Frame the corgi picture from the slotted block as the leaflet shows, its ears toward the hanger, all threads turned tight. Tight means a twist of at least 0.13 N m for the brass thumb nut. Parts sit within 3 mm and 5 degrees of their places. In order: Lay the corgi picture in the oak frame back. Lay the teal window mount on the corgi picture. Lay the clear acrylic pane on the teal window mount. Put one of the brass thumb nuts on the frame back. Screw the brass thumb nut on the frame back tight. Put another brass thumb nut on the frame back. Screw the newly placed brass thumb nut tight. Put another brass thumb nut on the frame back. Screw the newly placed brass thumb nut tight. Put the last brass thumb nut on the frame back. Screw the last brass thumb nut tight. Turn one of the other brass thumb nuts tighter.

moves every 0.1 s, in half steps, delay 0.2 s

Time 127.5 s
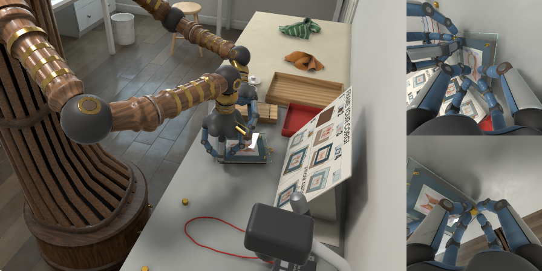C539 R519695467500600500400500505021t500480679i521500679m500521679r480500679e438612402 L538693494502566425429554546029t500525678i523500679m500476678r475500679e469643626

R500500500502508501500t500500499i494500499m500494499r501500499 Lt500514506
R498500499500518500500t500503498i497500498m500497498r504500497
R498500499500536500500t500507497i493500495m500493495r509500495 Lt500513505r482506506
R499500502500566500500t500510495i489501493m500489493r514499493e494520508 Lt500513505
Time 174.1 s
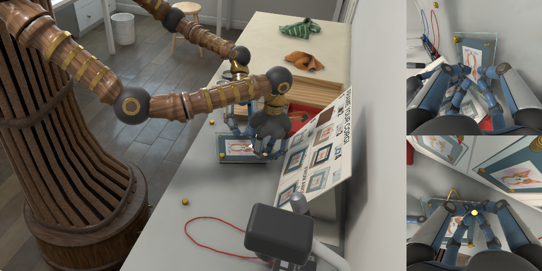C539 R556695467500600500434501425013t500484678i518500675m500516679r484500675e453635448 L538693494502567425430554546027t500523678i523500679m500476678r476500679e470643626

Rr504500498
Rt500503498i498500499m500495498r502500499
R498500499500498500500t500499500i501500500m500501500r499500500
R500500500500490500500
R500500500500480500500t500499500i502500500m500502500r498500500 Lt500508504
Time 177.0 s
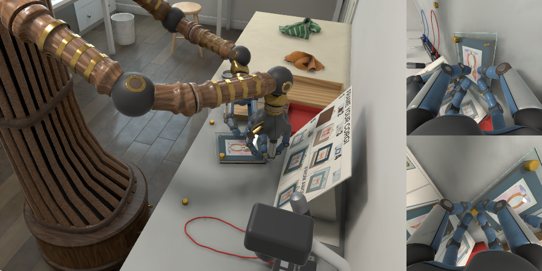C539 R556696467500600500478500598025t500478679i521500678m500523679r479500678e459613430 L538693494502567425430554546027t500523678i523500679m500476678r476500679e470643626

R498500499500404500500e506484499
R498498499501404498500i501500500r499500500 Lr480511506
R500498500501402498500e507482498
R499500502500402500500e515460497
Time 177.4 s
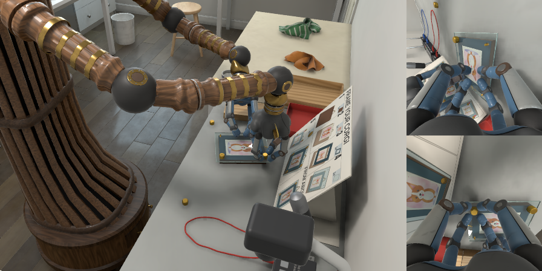C539 R556695467500600500424500565025t500478679i522500679m500523679r478500679e460611429 L538693494502567425430554546027t500523678i523500679m500476678r476500679e470643626

R498498499500418500500t500505500i496500500m500495500r504500500e521444494
R500498497500458500500m500494500
Rt500505500i495500500m500494500r505500500
Rt500505500i495500500m500494499r505500500
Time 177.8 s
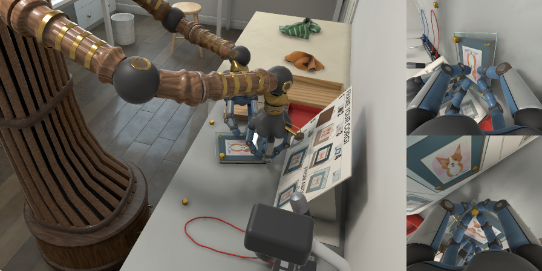C539 R556695467500600500400500505018t500482679i520500679m500519680r480500679e462602426 L538693494502567425430554546027t500523678i523500679m500476678r476500679e470643626

R497498500500508500500t500505500i498500500m500499499r505500500 Lt500507504
R497500500500518500500t500502499m500497498r501500499
R499500502500536500500t500505497i494500497m500492496r505500497
R499500502500566500500t500508495i489500494m500487494r509500495e488550518
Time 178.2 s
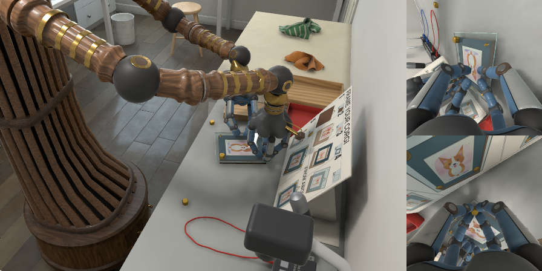C539 R556695467500600500400500509015t500484680i518500680m500518680r483500680e462602426 L538693494502567425430554546027t500523679i523500679m500476678r476500679e470643626

R499500502501590498500t500510494i486501492m500485492r512499493e477584528
R497500500500598500500r510499494e478584539 Lt500508503
R497500500500598500500t500509495m498487493
R499500502500598500500i487502493
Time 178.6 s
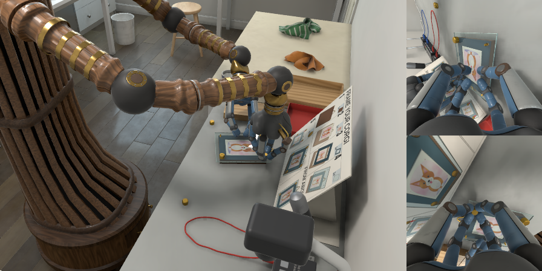C539 R556695467500600501424500565012t500484679i517499679m501517679r485500678e458616430 L538693494501567425430554547027t500523679i523500679m500476678r476500679e470643626

R499500502499596502500 Lt500508503
R499500502499598502500
R499500502500600500500
R499498502500600500500
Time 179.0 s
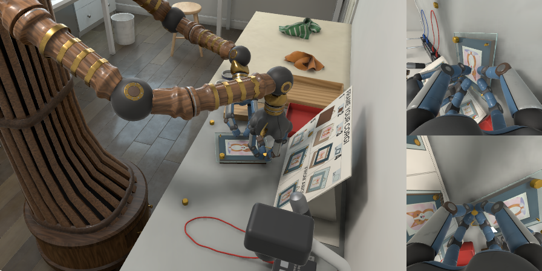C539 R556695467500600500488500599012t500484679i517499679m500516679r485500678e457621434 L538693494502567425430554546027t500523678i523500679m500476678r476500679e470643626

R499498502500600500500
R499500502500600500500e500512518
R499498502500600500500
R499498502500600500500
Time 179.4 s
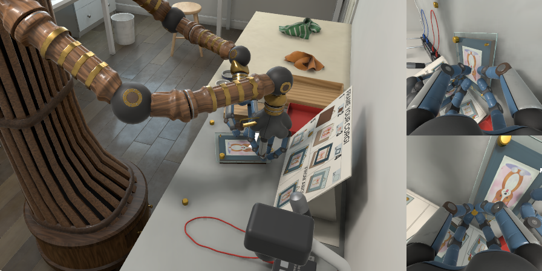C539 R556696466500600501552499585012t500484679i517499679m500516679r484500678e455625436 L538693494502567425429554546027t500523678i523500679m500476678r476500679e470643626

R500498503500602500500
R500498503500602500500e504510521
R499498502500600500500
R499498502500600500500
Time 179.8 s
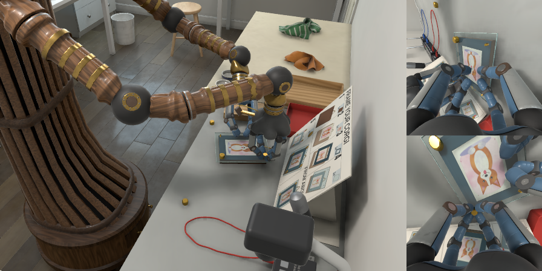C539 R556696467500600500597500525012t500484679i516500679m499516679r484500678e454629440 L538693494502567425429554546027t500523678i523500679m500476678r476500679e469643626

R502498501500600500500
R502498501500600500500
R499498502500596500500
R500498500500594500500i489502494m501488494
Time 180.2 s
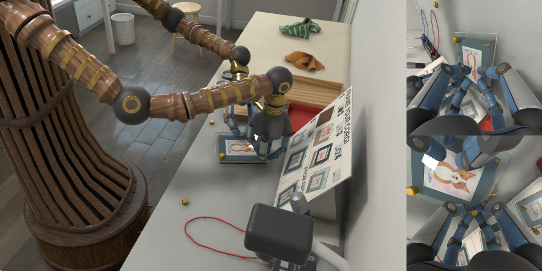C539 R556695467500600500582500443012t500484679i516500679m499516679r484500678e454633446 L538693494502567425429554546027t500523678i523500679m500476678r476500679e469643626

R500498500500596500500
R500498500498598499500
R500498500498600499500
R500498500500600500500e504504521 Lt500508504
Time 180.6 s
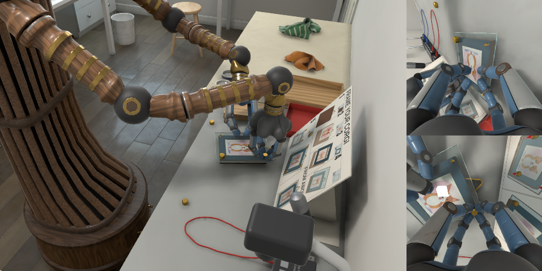C539 R556696467500600500523500403013t500485679i516500679m500517679r484500678e453636451 L538693494502567425429554546027t500523678i523500679m500476678r476500679e469643626

R500498500500600500500
R500498500500600500500
R500498500500600500500 Lr480512506
R500498500499600502500 Lt500509503
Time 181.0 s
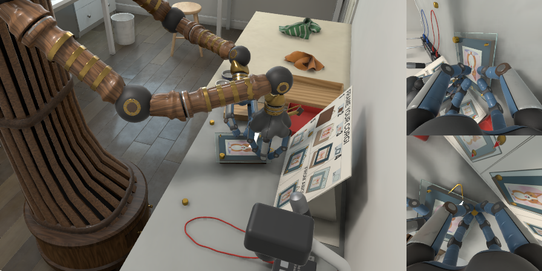C539 R556696467500600501449501414013t500485679i517500679m500517680r484500678e453638456 L538693494502567425429554546027t500523679i523500679m500476678r476500679e470643626

R498498499497578500500e504498514
R497498500498538499500
R498498499
Rt500509495m499487493r510498495
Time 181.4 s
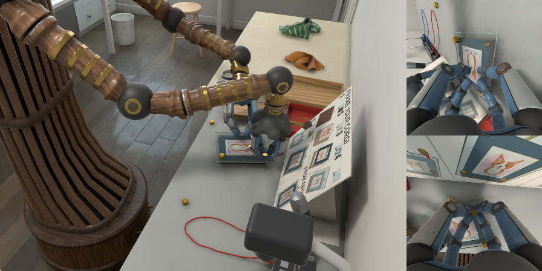C539 R556696467500600500412500452013t500485679i517500679m500517680r484500678e453639459 L538693494502566425430554546027t500523678i523500679m500476678r476500679e470643626

hold
hold
Lt500508504
hold
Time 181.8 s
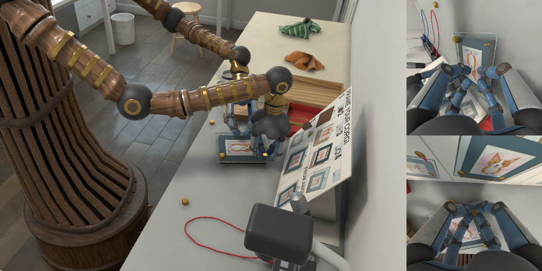C539 R556696467500600500412500453013t500485679i517500679m499517680r484500678e452639459 L538693494502567425430554546027t500523678i523500679m500476678r476500679e470643626

hold
Rt500505498i494501497m500493497r505500498
R498496499500496500500t500499500i499500500m500499500r501500500
R498498499500486500500i501500500m500501500r499500500
R497498500500472500500t500499499i501500499m500501499r499500499
R497498500500442500500t500498499i502500499m500502499r498500499
R498500499500412500500t500498500i503500500m500503500r497500500
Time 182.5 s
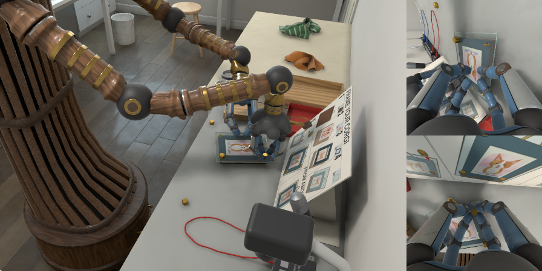C539 R556695467500600500416500446016t500483680i518500679m499518680r482500679e453639458 L538693494502566425430554546027t500523679i523500679m500476678r476500679e470643626

R498500499500400500500t500495500i505500500m500505500r495500500
R498500499500398500500i504500500e506484474
R500498500500396500500i501500500m501502499r498500500
R500498497500396500500
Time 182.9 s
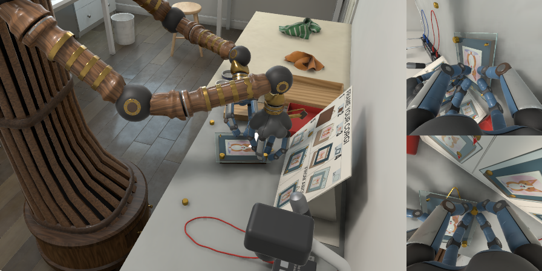C539 R556695467500600500457500410022t500480679i521500679m499521680r480500678e453638456 L538693494502567425430554546027t500523679i523500679m500476678r476500679e470643626

R498500499502396501500
R498500499502398501500
R498498499503398500500e507482475
R498498499501396498500
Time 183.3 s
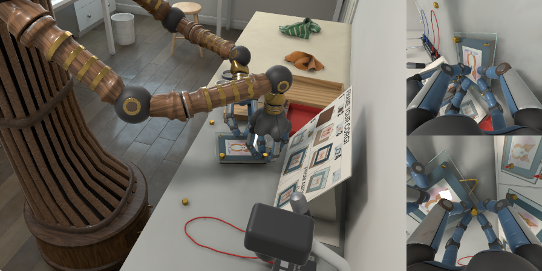C539 R556695467500600500543500410026t500477679i522500679m500523679r478500678e453635449 L538693494502567425430554546027t500523679i523500679m500476678r476500679e470643626

R498498499500398500500
R500500500500402500500
R500500500502402501500e511476480 Lr480511506
R498500499502402501500
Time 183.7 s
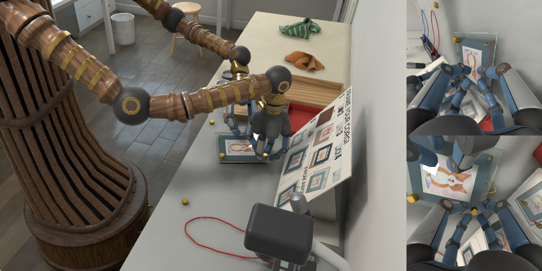C539 R556695467501600500590499457026t500477679i522500679m500523679r478500678e454633445 L538693494502567425430554546027t500523679i523500679m500476678r476500679e470643626

R498498499500402500500
R497498500500402500500
R500498500500402500500
R498498499500402500500e510476485
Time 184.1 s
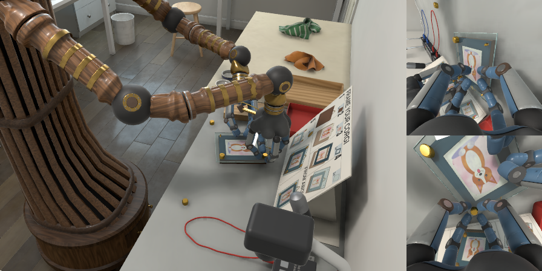C539 R556695467500600500592500538026t500477679i522500679m500523679r478500678e455629440 L538693494502567425430554546027t500523679i523500679m500476678r476500679e470643626

R498500499500402500500
R500498500500402500500 Lt500509503
R497500500502402501500
R498498499500402500500
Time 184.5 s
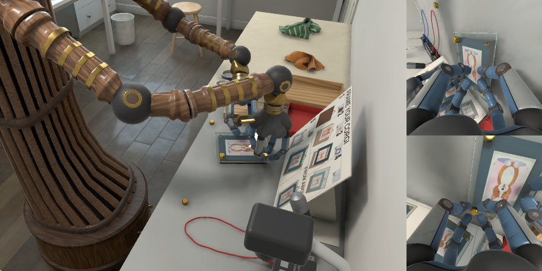C539 R556695467500600500542500591026t500477679i522500679m500523679r478500678e456625437 L538693494502567425430554546027t500523679i523500679m500476678r476500679e470643626

R498498499500400500500e510476488
R499500502500400500500
R500498500501402498500 Lt500508504
R498500499502402501500
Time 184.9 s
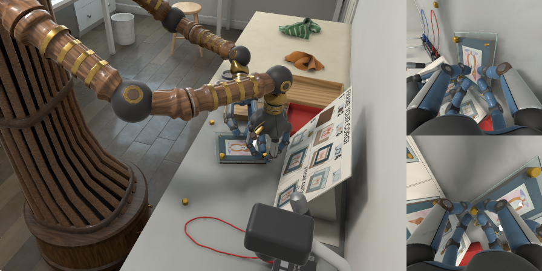C539 R556695467500600500468500595026t500477679i522500679m500523679r478500678e457621433 L538694494502567425429554546028t500523678i523500679m500476678r476500679e470643626

R498500499500402500500
R500498500501402498500e510474490
R498498499500412500500t500503500i497500500m500497500r502500500e514460486
R498498499500450500500t500505500i495500500m500496500r504500500
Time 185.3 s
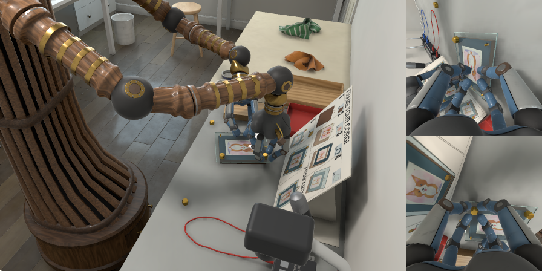C539 R556695467500600500417500556026t500477679i522500679m500523679r478500678e458618432 L538694494502567425430554546027t500523678i523500679m500476678r476500679e470643626

Rt500505500i495500500m500495500
Rt500505500i495500500m500495500r504500500 Lr479511506
R500498500500506500500t500505500i497500500m500495500r504500500
R500500500500514500500t500500499i500500499m500495500r504500500
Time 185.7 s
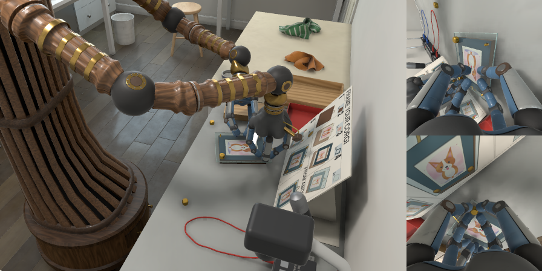C539 R556695467500600500402500518017t500482679i518500679m500519679r481500678e459613429 L538694494502567425430554546027t500523678i523500679m500476678r476500679e470643626

R499500502500528500500t500502499i497500499m500498499r501500500
R499500502500558500500t500505497i492500496m500494496r505500497e492532522
R498500499500584500500t500509496i487500494m499490494r508500495
R497502500500596500500t500510495i486500492m499487492r511499493
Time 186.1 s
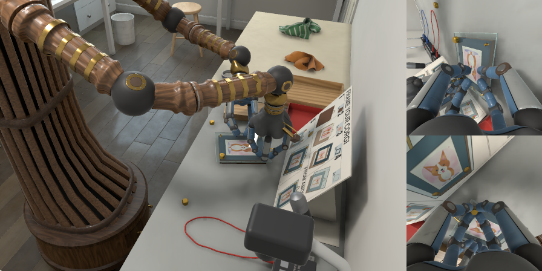C539 R556695467500600500404500529015t500482679i518500679m501517680r483500679e459614430 L538694494502567425430554546027t500523678i523500679m500476678r476500679e470643626

R499500502500598500500i487501493m499488493
R499498502500598500500
R499498502500598500500r510499495
R499498502500600500500
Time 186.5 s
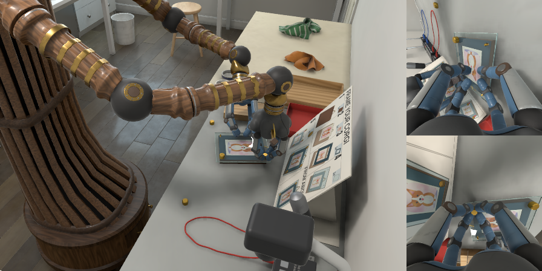C539 R556695467500600500444500583012t500484679i516500679m501516678r484500678e457621433 L538694494502567425430554546027t500523678i523500679m500476678r476500679e470643626

R499498502500602500500
R499498502500600500500e502510520
R499498502500600500500
R499498502500600500500
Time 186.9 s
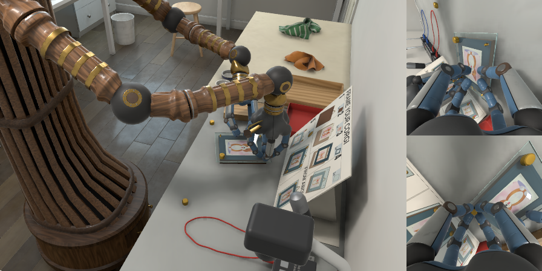C539 R556695467500600500516500599013t500484679i516500679m500516679r484500678e455626437 L538694494502567425430554546027t500523678i523500679m500476678r476500679e470643626

R499498502500600500500 Lt500508504
R500498500500602500500
R500498500500602500500e505508519
R499498502500600500500
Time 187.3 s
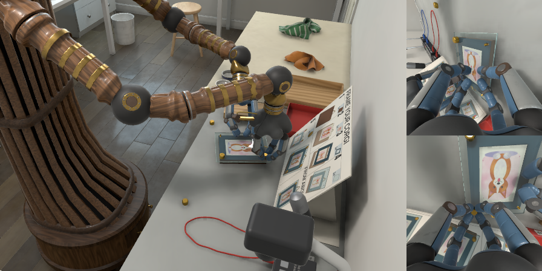C539 R556695467500600500585500552013t500484679i516500679m500516679r483500678e454630442 L538694494502567425430554546027t500523678i523500679m500476678r476500679e470643626

R500498500500596500500
R500498500500592500500 Lr479512507
R500498500500594500500
R500498500500598500500
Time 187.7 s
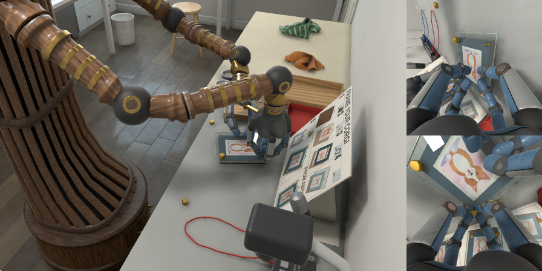C539 R556695467500600500598500480013t500484679i516500679m500517679r484500678e454633446 L538694494502567425430554547027t500523679i523500679m500476678r476500679e470643626

R500498500500600500500 L494520498
R498498499498602499500
R497498500498602499500
R500498500500600500500 Lr479512506
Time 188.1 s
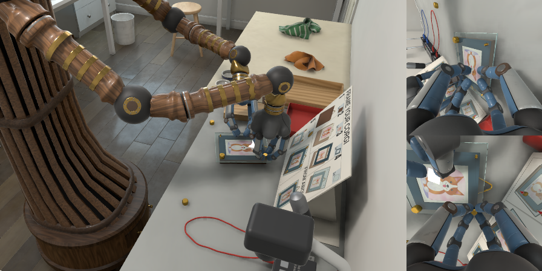C539 R556695467500600501566501425013t500484679i516500679m500516679r484500678e453635450 L538693494502567425430554546027t500523679i523500679m500476678r476500679e470643626

R500498500500600500500i488501494m499488494r511499494
R497498500500600500500
R497498500500600500500e502502520 Lt500509503
R498498499499600502500
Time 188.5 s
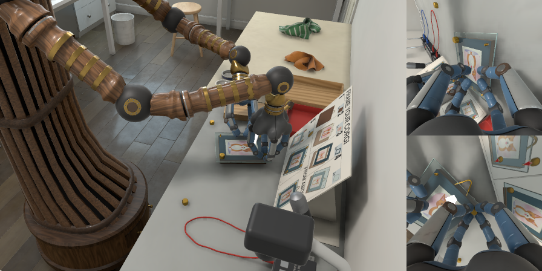C539 R556695467500600501495501400013t500485679i516500679m500517679r484500678e453638456 L538693494502567425430554546027t500523679i523500679m500476678r476500679e470643626

R498498499497600500500
R497498500498600499500
R497498500500586500500
R497498500500546500500
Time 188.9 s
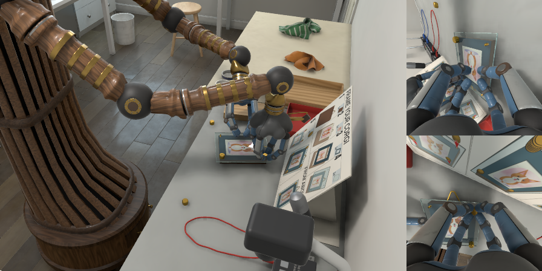C539 R556695467500600500421500438013t500485679i516501679m500517679r484500678e452640462 L538694494502567425430554546027t500523678i523500679m500476678r477500679e469643626

hold
R497498500499500502500
Lt500508504
R499498502500498500500
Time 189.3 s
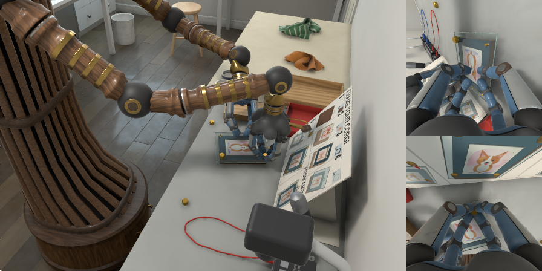C539 R556695467501600500406501465013t500484679i516500679m500517679r484500678e452640464 L538694494502567425429554546027t500523678i523500679m500476678r477500679e469643626

Rt500505497i493500496m499492496r507500496
R497498500500496500500t500501499i499500499m500499499r501500499
R498498499500492500500t500499500i501500500m500501500r499500500
R498498499500484500500t500499500i501500500m500502500r498500500
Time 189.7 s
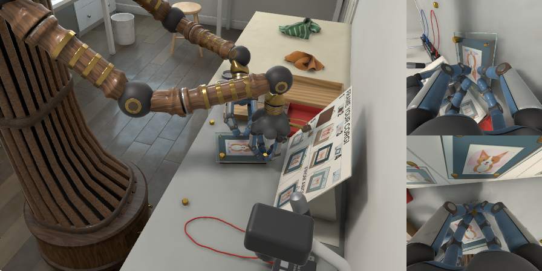C539 R556695467500600500406500465013t500484679i516500679m500517679r484500678e452640464 L538694494502567425430554546027t500523678i523500679m500476678r476500679e469643626

R498500499500464500500t500498500i501500500m500502500r498500500e505492484
R500500500500434500500t500498500i502500500m500502500r497500500
R498500499500410500500t500495499i505500499m500504499r496500500
R498498499502400501500i504500499
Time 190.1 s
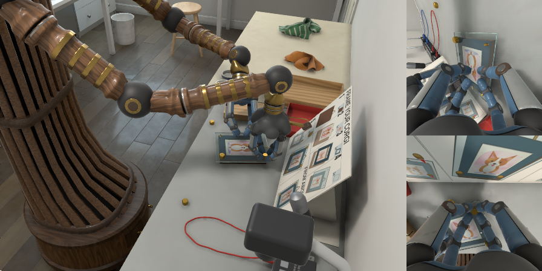C539 R556695467500600500416500446018t500482679i519500680m500519679r481500678e452640461 L538694494502567425430554546027t500523678i523500679m500476678r476500679e470643626

R498500499502400501500m500502500
R498500499501400498500
R498500499501400498500e504488473
R498498499500400500500
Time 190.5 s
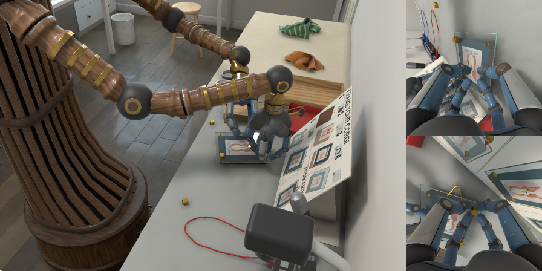C539 R556695467500600500475500403026t500477678i523500679m500522678r478500678e452639457 L538694494502567425430554546027t500523678i523500679m500476678r476500679e470643626

R498498499500400500500
R500500500502400501500
R500500497502402501500 Lr478512506
R498498499500402500500e507482475
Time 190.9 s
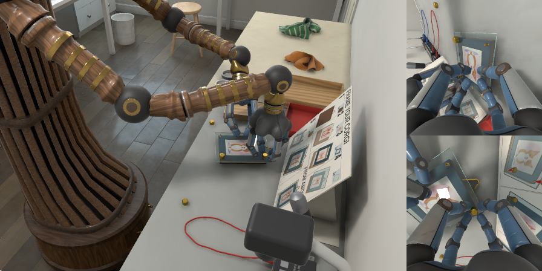C539 R556695467501600500549499413026t500477678i523500679m500522679r478500678e453636451 L538694494502567425430554546027t500523678i523500679m500476678r476500679e470643626

R498498499500400500500
R498500499500400500500
R498500499502400501500
R500498500502400501500
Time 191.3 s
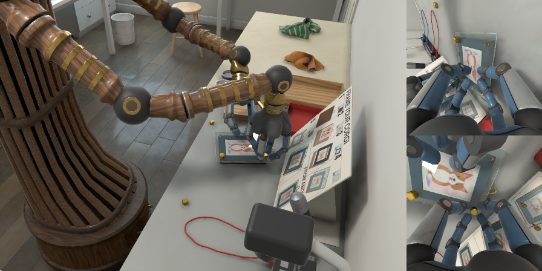C539 R556695467500600499592499462026t500477678i523500679m500522679r478500678e453634447 L538694494502567425430554546027t500523678i523500679m500476678r476500679e470643626

R500498500500402500500e509478479 Lt500509504
R498500499500402500500
R498498499500400500500
R498500499502400501500
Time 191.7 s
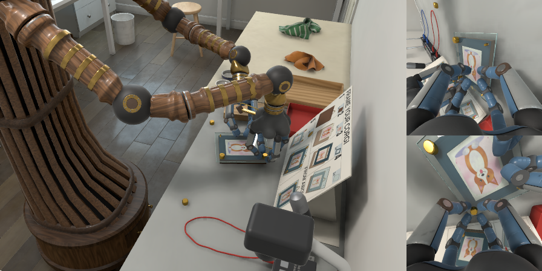C539 R556695467500600499590500544026t500477678i523500679m500522679r478500678e455630442 L538694494502567425430554546027t500523678i523500679m500476678r476500679e470643626

R500498500502400501500
R498500499500400500500
R497500500501400498500e507478482
R498498499501400498500
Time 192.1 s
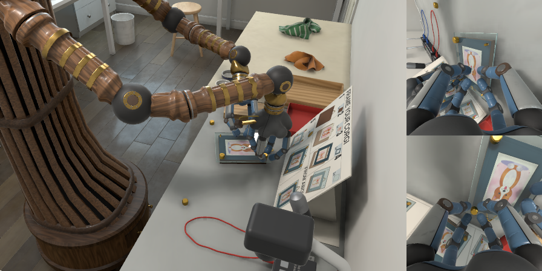C539 R556695467500600500534500594026t500477678i523500679m500522679r478500678e455627438 L538694494502567425430554546027t500523678i523500679m500476678r476500679e470643626

R498498499500400500500
R500498500500400500500
R500498500500402500500 Lr478513506
R497500500500402500500
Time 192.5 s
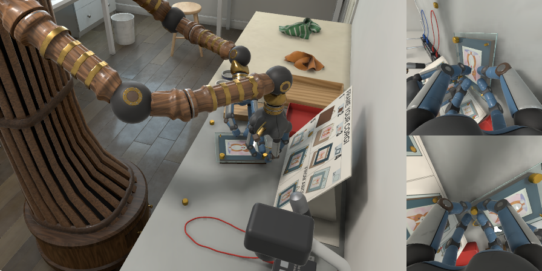C539 R556695467500600500460500592026t500477678i523500679m500522679r478500678e456622435 L538694494502567425430554546027t500523678i523500679m500476678r476500679e470643626

R497500500500400500500e513468484
R500498500500404500500t500501500i498500500m500498500r501500500e518450478
R500498497500440500500t500504500i495500500m500495500r504500500 Lt500509503
R498498499e507484498
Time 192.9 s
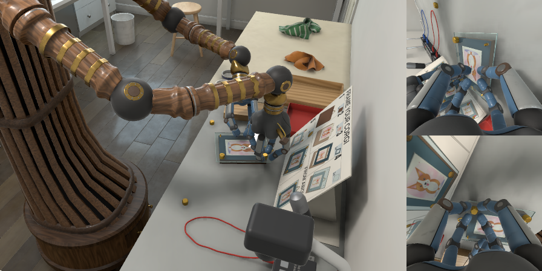C539 R556695467500600500412500548026t500477678i523500679m500522679r478500678e457619432 L538694494502567425430554546027t500523678i523500679m500476678r476500679e470643626

R497500500503500500500t500504500i495500500m500495500r504500500
R500498500503504500500t500504500i495500500m500495500r504500500 Lt500509504
R500500500500512500500t500504501i495500500m500495500r504500501
R500498500500524500500t500499500i500500499m500500499r505500500
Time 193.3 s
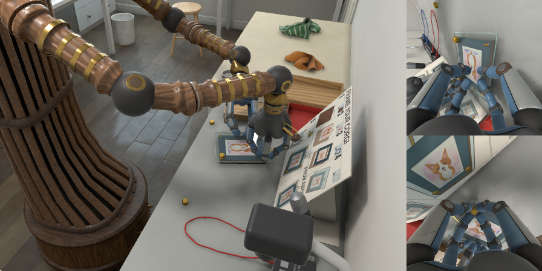C539 R556695467500600500403500523016t500481679i518500679m500517679r482500679e458614429 L538694494502567425430554546027t500523678i523500679m500476678r476500679e470643626

R499500502500552500500t500502498i494500496m500494496r504500497e495530522
R498502499500580500500t500506496i489500494m499489494r508500494e493542531
R498502499500596500500t500508496i486500493m499486493r511499493
R500500500500600500500
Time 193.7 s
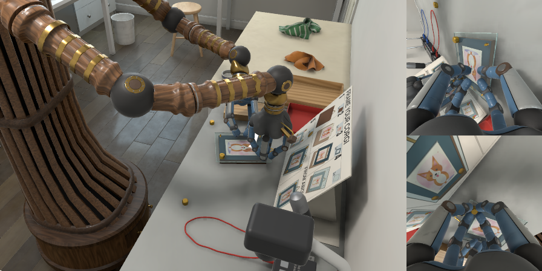C539 R556695467500600500414500550014t500482678i517500679m501516679r484501679e457619432 L538694494502567425430554546027t500523678i523500679m500476678r476500679e470643626

R499500502500600500500
R500500500500602500500
R500500500499602502500 Lt500508504
R500500500499600502500
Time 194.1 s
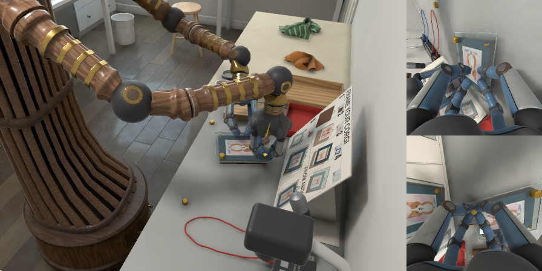C539 R556695467500600501472499596013t500483678i516500679m500516679r484500678e456624436 L538694494502567425430554546027t500523678i523500679m500476678r476500679e470643626

R498500499500600500500e500510516
R497498500500600500500 Lr478512507
R498500499500600500500
R500500500500600500500
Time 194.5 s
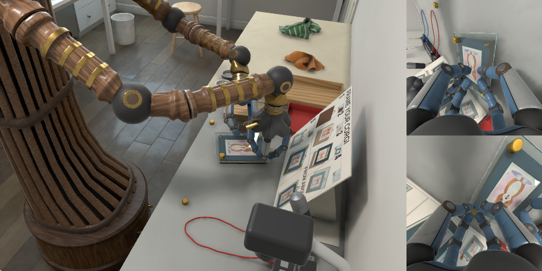C539 R556695467500600501546499589013t500483678i516500679m500516679r484500678e455628439 L538694494502567425430554546027t500523678i523500679m500476678r476500679e470643626

R499498502500600500500
R497500500499598502500
R497500500499594502500
R497500500500594500500
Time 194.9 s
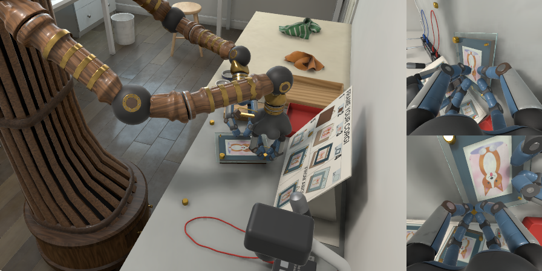C539 R556695467500600501595499532013t500483678i516500679m500515679r484500679e454632444 L538694494502567425430554546027t500523678i523500679m500476678r476500679e470643626

R497500500500598500500
R497498500500600500500
R499500502500600500500
R499500502499600502500
